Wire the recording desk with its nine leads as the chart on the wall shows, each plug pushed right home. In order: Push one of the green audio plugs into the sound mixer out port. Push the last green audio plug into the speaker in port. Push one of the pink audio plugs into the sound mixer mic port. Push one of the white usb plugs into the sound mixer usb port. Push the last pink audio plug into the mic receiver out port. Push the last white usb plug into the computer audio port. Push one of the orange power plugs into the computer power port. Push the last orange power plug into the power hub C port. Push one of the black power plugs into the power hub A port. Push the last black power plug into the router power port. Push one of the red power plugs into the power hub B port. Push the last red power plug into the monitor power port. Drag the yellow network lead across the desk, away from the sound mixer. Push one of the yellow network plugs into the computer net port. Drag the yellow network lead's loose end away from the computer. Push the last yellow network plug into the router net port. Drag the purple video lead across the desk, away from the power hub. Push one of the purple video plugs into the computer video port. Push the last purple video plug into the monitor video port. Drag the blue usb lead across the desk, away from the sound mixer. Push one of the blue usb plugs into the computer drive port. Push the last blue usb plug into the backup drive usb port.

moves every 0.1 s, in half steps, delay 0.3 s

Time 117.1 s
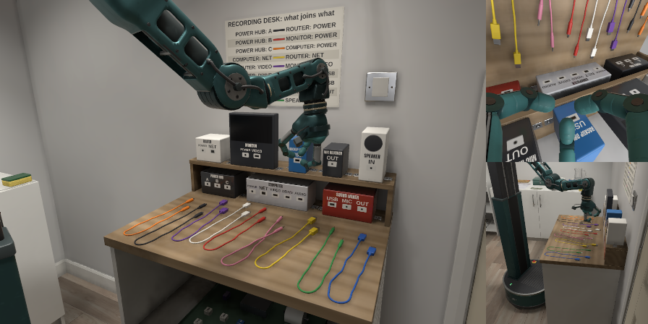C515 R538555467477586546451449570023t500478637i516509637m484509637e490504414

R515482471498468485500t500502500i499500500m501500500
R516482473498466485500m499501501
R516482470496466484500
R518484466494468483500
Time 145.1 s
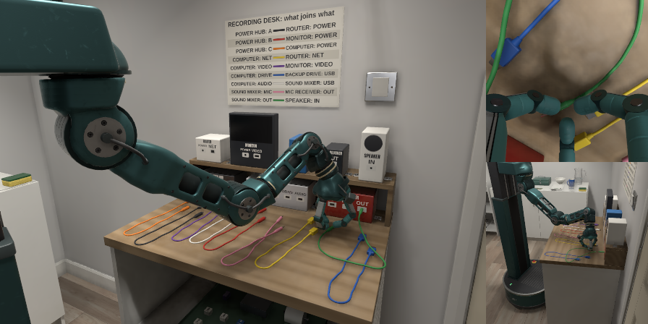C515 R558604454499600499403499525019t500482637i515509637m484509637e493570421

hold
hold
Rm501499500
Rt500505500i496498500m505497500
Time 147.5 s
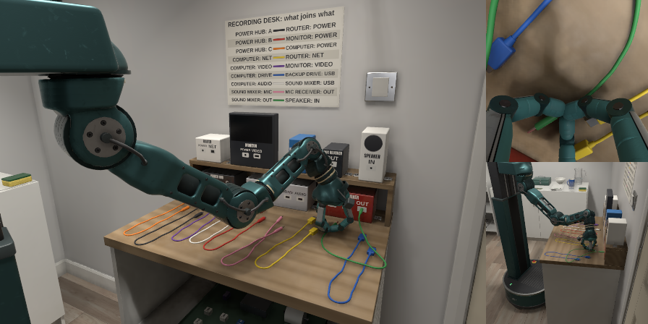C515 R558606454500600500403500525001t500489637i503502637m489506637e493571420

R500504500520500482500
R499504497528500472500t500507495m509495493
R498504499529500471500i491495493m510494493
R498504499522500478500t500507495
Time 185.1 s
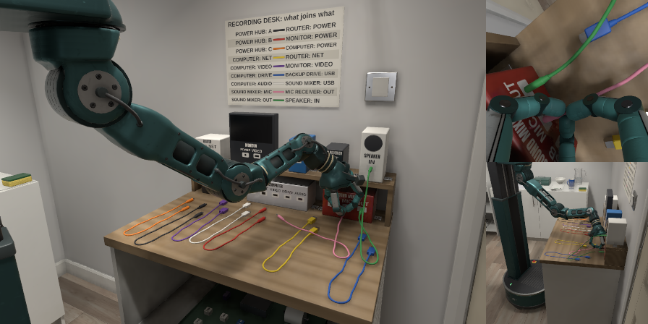C515 R572597466529596502404529501004t500489638i507504633m490506639e489556422

hold
hold
Rt500507494i496498498m510494491
Rt500502497i502501501m503498495
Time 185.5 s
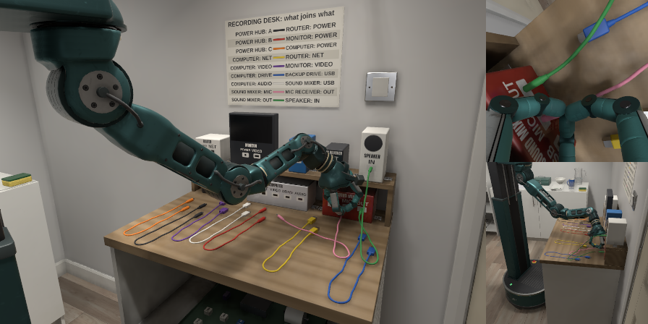C515 R572597466530596502404530500002t500489638i506503633m491505638e489557422

Rt500496498i507504503m496502497
Rt500493499i509505504m494504498
Rt500493499i510506504m494504498
Rt500496500m496502500
Rt500499500
Rt500501500i502501501m498501501
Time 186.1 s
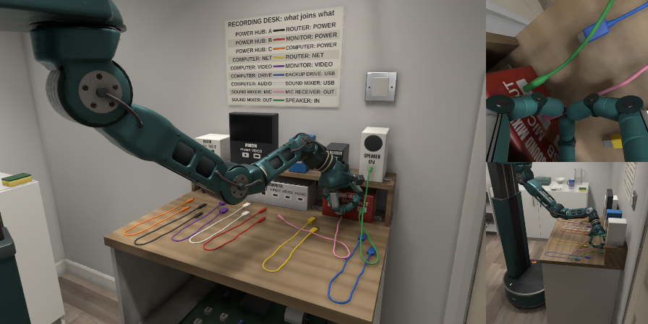C515 R572596466530595503405530500013t500484636i512507635m487508636e489557422

R498498499m498501501
R498492496m498501501
R496488491
R491486483i499500500m500500501
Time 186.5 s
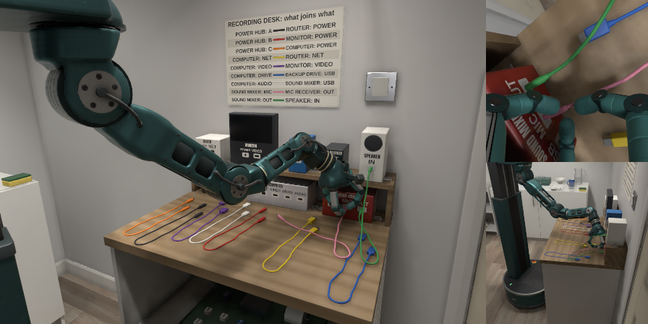C515 R572596466530595503405530500019t500482636i516509636m485509636e489557421

R489488472m501499500
R487490460
R489496449
R492498444
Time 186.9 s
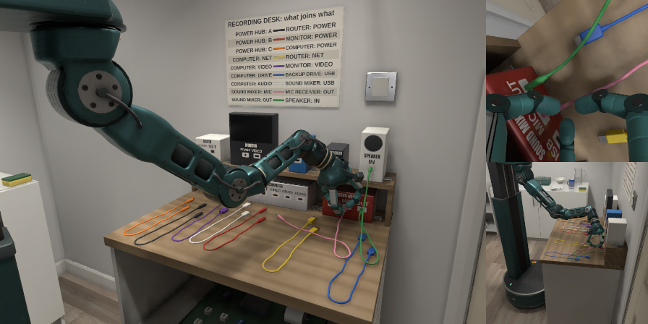C515 R570594463530595503405530500020t500482636i516509637m484509637e488559419

R494500455
R498500476
R499500495
hold
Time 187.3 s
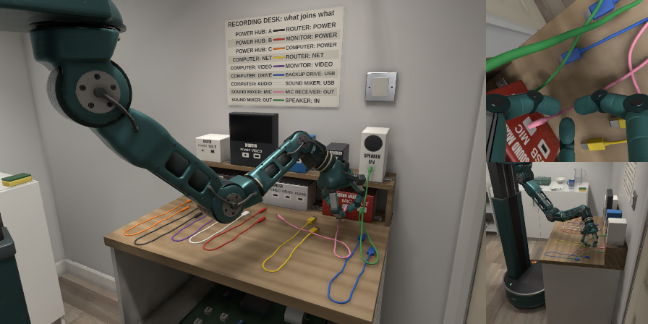C515 R568593454530595503405530501019t500482636i516509637m484509637e486564414

hold
R480496460500500504500t500494501i505503500m495503500
R458494419499502506500
R445492393499502506500t500495500
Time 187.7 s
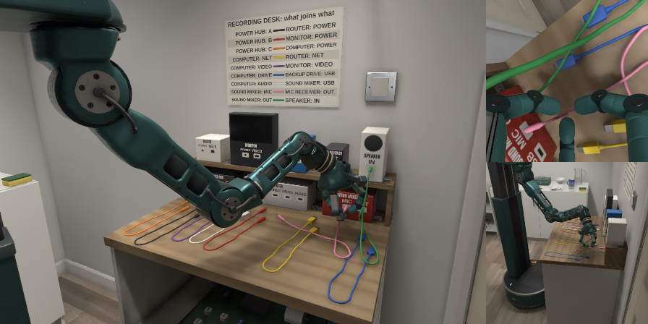C515 R568593452530595503405530500019t500482636i516509637m484509637e485566413

R444492395500502507500
R444492395499502509500
R444494399498502508500
R436492408498502508500
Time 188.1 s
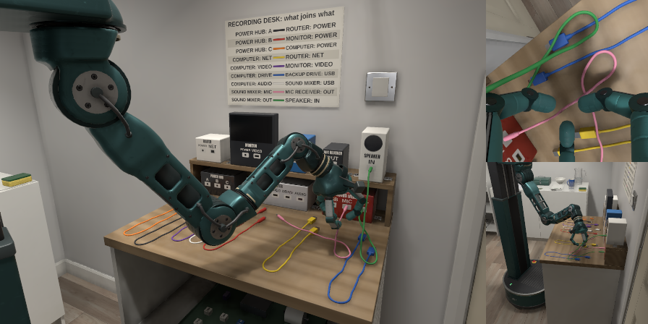C515 R558591434526596502403526502031t500476637i521512637m480512637e479575402

R424492424499502509500
R408492466499502509500
R398494511498500511500
R394496544497500510500
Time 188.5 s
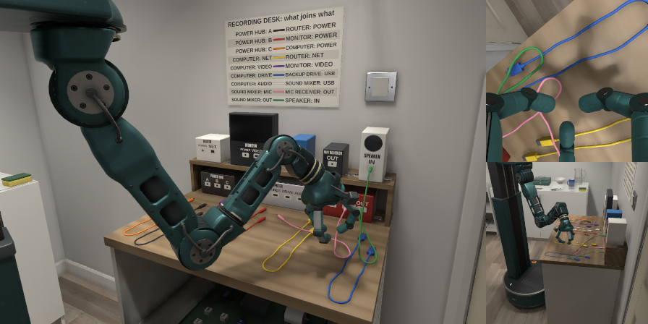C515 R547590417522598502402522503031t500476636i521512637m479512637e473580395

R396496554498500508500
R396496557499500509500
R396496557
R395496556504498505500
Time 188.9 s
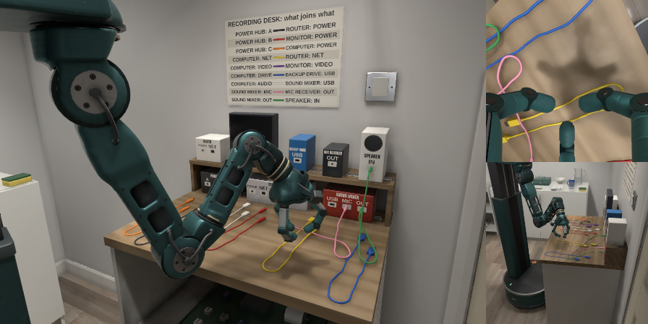C515 R524589421517599501401517503031t500476636i521512637m479512637e462584394

R396496557509498501500
R403498565513500498500
R418498579513500498500
R448502595507500504500
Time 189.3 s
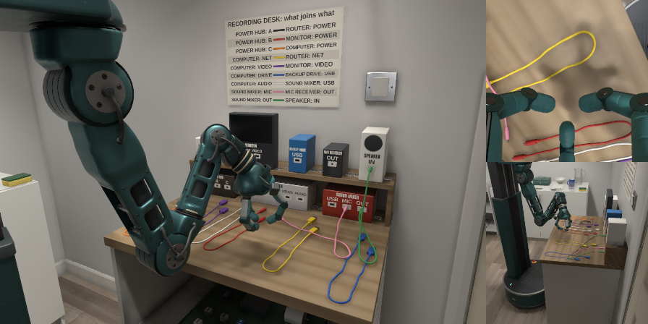C515 R503588432514599504401514502031t500476636i521512637m479512637e453585397

R478504611498498511500
R498508620494500515500
R506508620492500514500
R507506618491500511500
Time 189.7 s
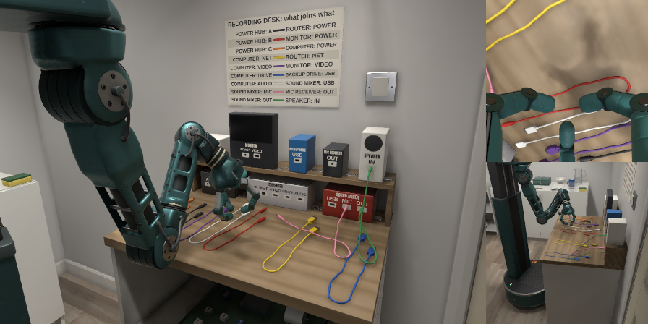C515 R492588448514599509401514503031t500476636i521512637m479512637e450584402

R507504618491500511500
R507506618495500509500
R507508618499500506500
R507508618502500504500
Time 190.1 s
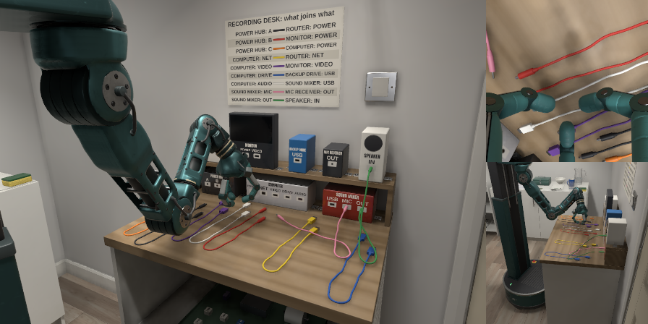C515 R492589472505600501400505502031t500476636i521512637m479512637e454575420

R506506611502500504500
R505502570
R501500529
hold
